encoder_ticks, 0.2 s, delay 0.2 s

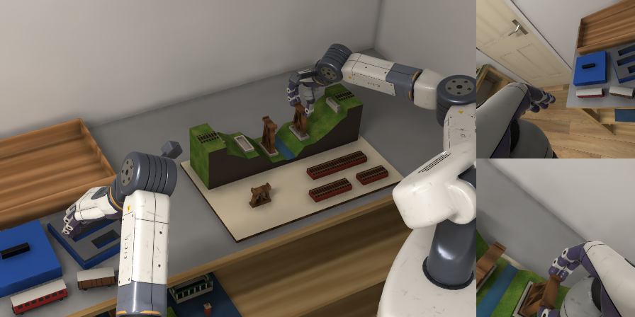R joints 112 74 -121 68 -101 51 -146, 581 -659 139, 0 0 -100, 83 -56 0, 43, tips 15 18 124, 24 76 125, 6 76 125, -10 43 56, -22 42 51. L joints 98 34 -62 91 66 -101 50, 606 155 369, 0 0 -100, -100 0 0, 96, tips 15 12 123, 21 -106 124, 4 -106 125, -13 -107 122, -28 -104 102. Torso joints 657. Base. Camera -33 927 1373, 34 -69 -64, -88 -47 3
3319,2894,677,2825,897,2628,390,43,15,18,124,24,76,125,6,76,125,-10,43,56,-22,42,51,3169,2431,1344,3087,2804,899,2612,96,15,12,123,21,-106,124,4,-106,125,-13,-107,122,-28,-104,102,657,0,0,2048

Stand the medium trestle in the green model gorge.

3305,2892,675,2822,898,2614,393,28,16,33,121,23,69,124,6,68,123,-10,43,56,-22,42,51,3169,2431,1344,3087,2804,899,2612,96,15,12,123,21,-106,124,4,-106,125,-13,-107,122,-28,-104,102,657,0,0,2048
